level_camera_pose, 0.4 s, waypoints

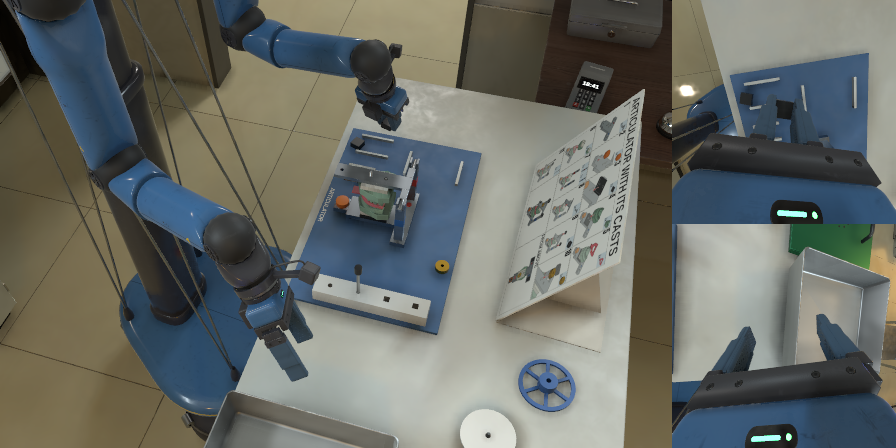R -80 995 530, 41 82 -40, -3 -42 -91, 86. L 89 1038 1099, 20 94 29, 81 1 -59, 23. Base. Camera 1157, -2 78 62, 100 2 0
R480749383541582460497458409086 L522759525520594529581501441023 B500500500

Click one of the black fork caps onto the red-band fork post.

R480749382 L528748507529595509530500405012
